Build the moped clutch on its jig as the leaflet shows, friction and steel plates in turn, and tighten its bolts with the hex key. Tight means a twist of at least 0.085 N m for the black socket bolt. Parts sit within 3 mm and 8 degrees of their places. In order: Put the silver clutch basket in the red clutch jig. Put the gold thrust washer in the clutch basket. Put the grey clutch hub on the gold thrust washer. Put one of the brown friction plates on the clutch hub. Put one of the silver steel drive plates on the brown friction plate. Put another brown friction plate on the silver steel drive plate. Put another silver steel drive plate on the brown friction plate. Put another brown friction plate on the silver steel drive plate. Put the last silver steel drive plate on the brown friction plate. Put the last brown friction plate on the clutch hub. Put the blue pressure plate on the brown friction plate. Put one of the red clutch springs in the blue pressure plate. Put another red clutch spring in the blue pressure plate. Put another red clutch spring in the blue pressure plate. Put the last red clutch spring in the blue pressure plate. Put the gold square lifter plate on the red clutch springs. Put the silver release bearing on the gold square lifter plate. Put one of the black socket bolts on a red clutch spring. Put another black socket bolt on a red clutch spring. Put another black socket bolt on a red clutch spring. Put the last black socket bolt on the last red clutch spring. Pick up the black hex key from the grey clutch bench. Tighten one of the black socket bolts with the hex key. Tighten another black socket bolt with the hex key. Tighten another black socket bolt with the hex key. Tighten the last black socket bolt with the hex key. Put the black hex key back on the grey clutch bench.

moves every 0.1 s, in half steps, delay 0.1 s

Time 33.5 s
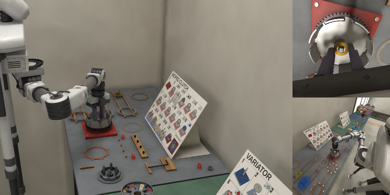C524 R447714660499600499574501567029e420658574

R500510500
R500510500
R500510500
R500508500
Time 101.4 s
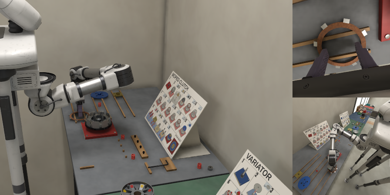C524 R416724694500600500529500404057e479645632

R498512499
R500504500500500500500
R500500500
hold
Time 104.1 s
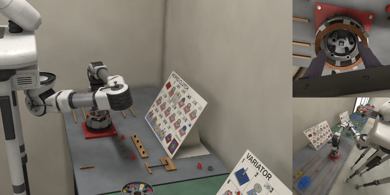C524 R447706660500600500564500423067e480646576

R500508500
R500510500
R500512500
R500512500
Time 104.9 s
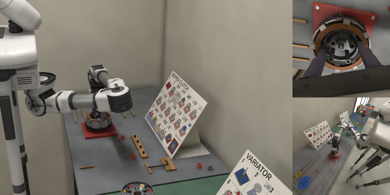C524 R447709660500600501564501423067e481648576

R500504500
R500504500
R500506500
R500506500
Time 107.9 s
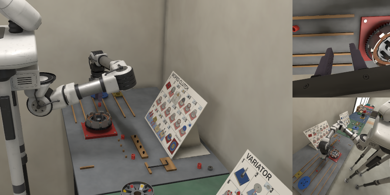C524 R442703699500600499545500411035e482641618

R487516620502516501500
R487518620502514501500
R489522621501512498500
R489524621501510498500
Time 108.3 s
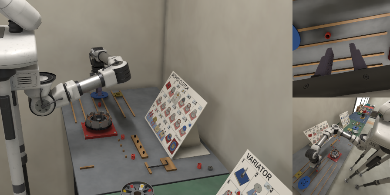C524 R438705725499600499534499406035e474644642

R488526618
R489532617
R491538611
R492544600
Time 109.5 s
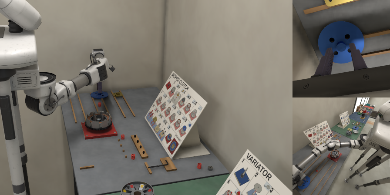C524 R433720768500600500530500405035e445658678

R500524500
R500520500
R500512500
hold
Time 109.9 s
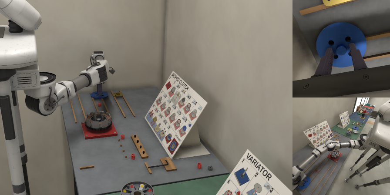C524 R433724768500600500529500404035e445660678

hold
R500500500501500498482
hold
hold
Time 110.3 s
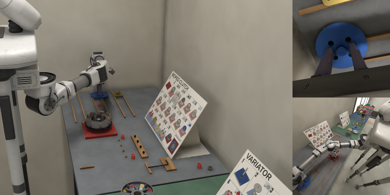C524 R433725768501600500529500404035e445660678

hold
hold
hold
hold
hold
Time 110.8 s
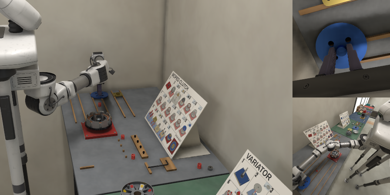C524 R433725768501600500529500404021e445660678

hold
hold
R502484492500500500495
R502466477
R506454445
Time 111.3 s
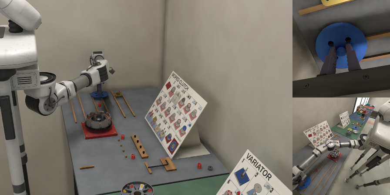C524 R434723767501600500529500404021e446659678

R510452414
R511454392499500502500
R512458382499496502500
R511464379499484502500
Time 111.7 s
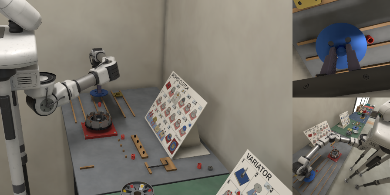C524 R436713748501600501529500404021e461651664

R511466379499470502500
R512470377497456501500e553484397
R512470377497444501500
R514472378497434501500
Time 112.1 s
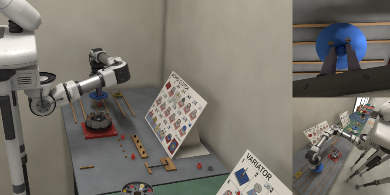C524 R439706722501600501553500415021e475644641

R515474376497426501500
R513478375497418501500
R511480375497412501500e522516380
R513484375497410501500e515528381
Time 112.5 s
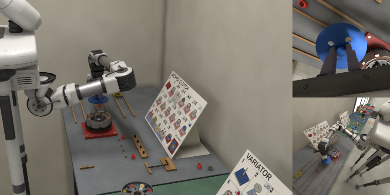C524 R442701695501600501590500456021e483643617

R513490375497410501500
R512496382499420502500
R510504394499434502500
R508516422497458501500
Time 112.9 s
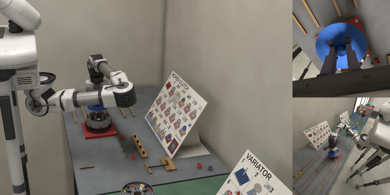C524 R445700670500600501599500516021e484649590

R505522452497480501500
R502516477
hold
hold
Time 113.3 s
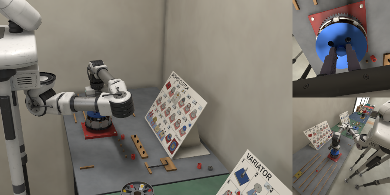C524 R446704660500600500596500529021e482654578

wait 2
R502502501503500499500
R502504501504498500500
hold
R500502500
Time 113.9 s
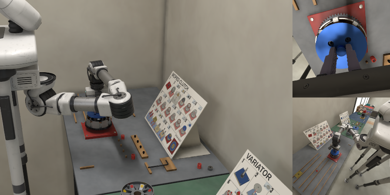C524 R446704660500600501595500530021e482655577

R499502502
hold
hold
R500500500
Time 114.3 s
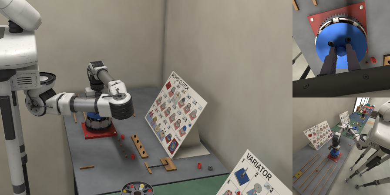C524 R446705661500600502595500530021e482656577

hold
R501500498
hold
R500500500
hold
R500502500
R500506500
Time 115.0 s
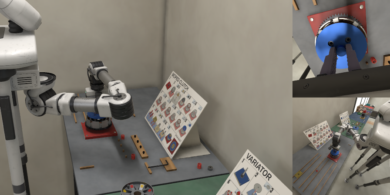C524 R446705661500600502595500530021e482656576

R500510500
R500510500
R500510500
R500510500
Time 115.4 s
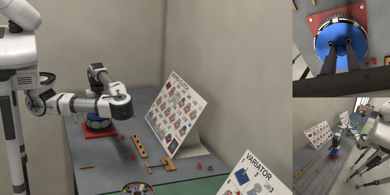C524 R446707661500600502595500530021e482657576

R500510500
R500510500
R500508500
R500508500
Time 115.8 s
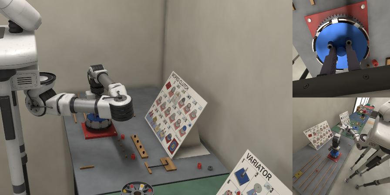C524 R446709661500600502595500530021e482658576

R498508499
R500506500
R500504500
hold
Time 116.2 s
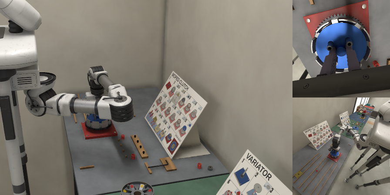C524 R446711661500600502595500530021e482659576

hold
R500500500500500500510
R500500500500500500508
hold
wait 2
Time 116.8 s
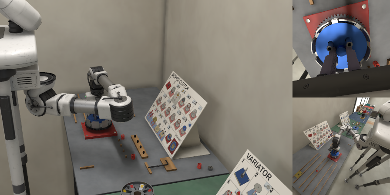C524 R446711661500600502595500530025e482659576

hold
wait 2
R500480500
R503460499e499488502
R512450493500498500500
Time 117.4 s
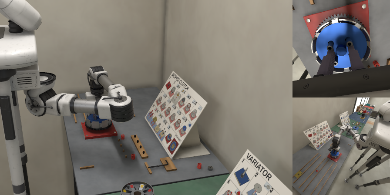C524 R446709661500600502595500530029e482658576

R528456482500492500500
R555482464498480499500
R578510448498466499500e468508423
R588534440497460501500e461508415
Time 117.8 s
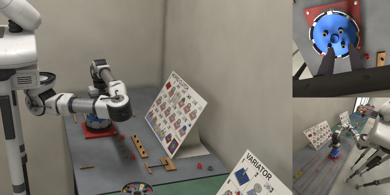C524 R453701657500600502593499537029e480657570

R588548440498458499500
R580560447498464499500
R571566454498472499500
R549558468498484499500
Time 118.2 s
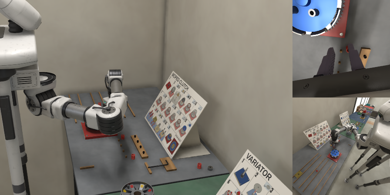C524 R471711645500600501579500562029e472662554

R526544482
R512522494
R503508499
hold
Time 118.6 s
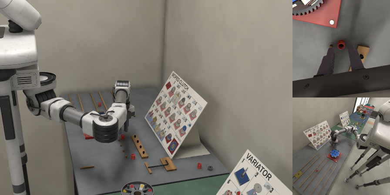C524 R479720640500600500574500567029e469667550

hold
R499508502
R497518501
R497524501
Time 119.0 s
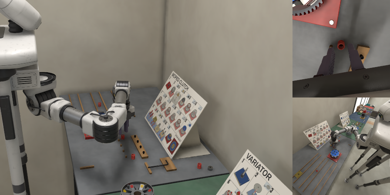C524 R479721640500600500574500567029e469667550

R500522500
R500512500
hold
hold
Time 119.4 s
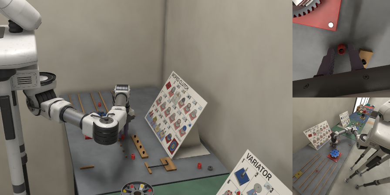C524 R478725640500600500574500567029e469669550

R500500500500500500484
hold
hold
hold
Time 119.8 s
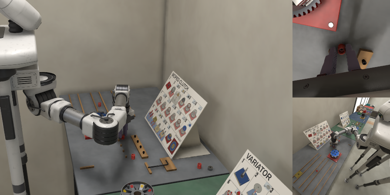C524 R478725640500600500574500567016e469669550

hold
hold
R500480500500500500496
R496456503
R480432515
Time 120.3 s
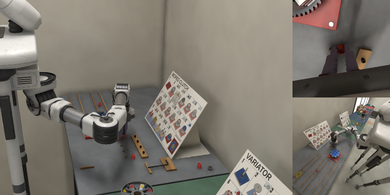C524 R478722640500600500574500567016e469668550

R458418527
R438418541500500500500
R425428551
R418446556
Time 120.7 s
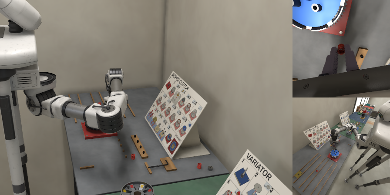C524 R468706647501600500574500567016e473659555

R421464555
R438490541
R464510525
R484512510
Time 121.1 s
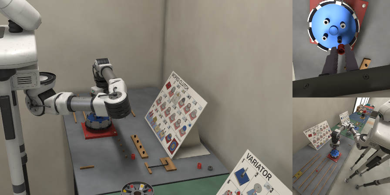C524 R453700657500600500574500567016e479651570

hold
hold
hold
hold
R501502503499500502500
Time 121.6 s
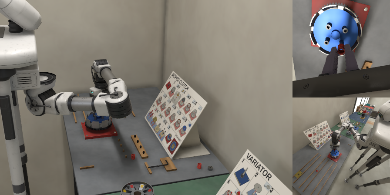C524 R452701657500600500574500567016e480652571

R501504503
hold
R500502500
R500504500
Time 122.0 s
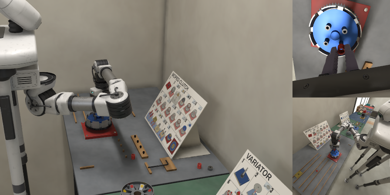C524 R452702658499600499574501567016e480652572

R500504500
R500504500
R500506500
R500508500e502512501
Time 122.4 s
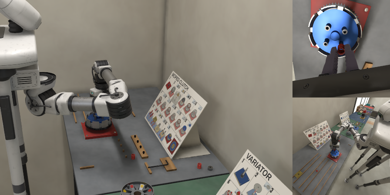C524 R452703658499600499574501567016e480653572

R500508500
R500510500
R500510500
R500510500
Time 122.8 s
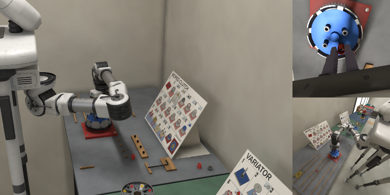C524 R452705658499600499574501567016e480655572

R500510500
R500510500
R500508500
R500506500
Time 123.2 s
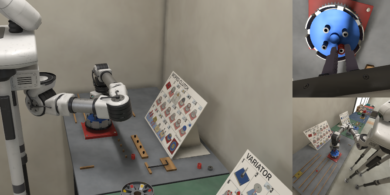C524 R452707658499600500574501567016e480656572

R500504500
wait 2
R500500500500500500510
R500500500500500500507
hold
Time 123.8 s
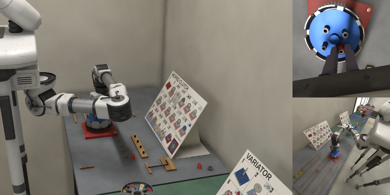C524 R452707658499600500574501567016e481656572

hold
hold
hold
hold
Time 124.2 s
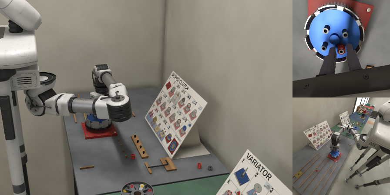C524 R452707658499600500574501567023e481656572

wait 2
R500484504
R498470514500500500507
R492470545
R488480576
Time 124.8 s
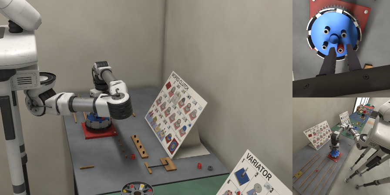C524 R452703660499600500574501567023e481654573

R485494601
R481504615
R480510621
R480516621501500498500
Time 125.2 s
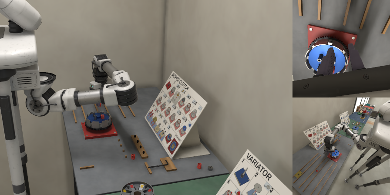C524 R448702682499600499574501567030e485650596

R481520619
R481524619
R482530618e476524615
R481536615e470528610
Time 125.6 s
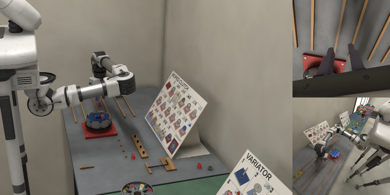C524 R443707708499600499574501567030e483650623

R482546607
R486552595
R491548566
R496540536
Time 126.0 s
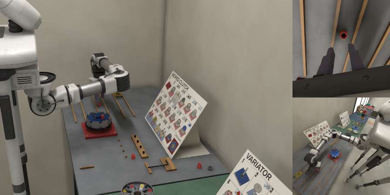C524 R439716730499600499574501567030e476656645

R499524515
R500510504501498498500
hold
hold
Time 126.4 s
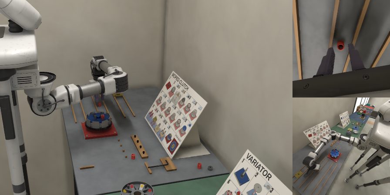C524 R438720733500600499574500568030e473659649

R501510498
R499520497
R499522497502500501500
R500520500
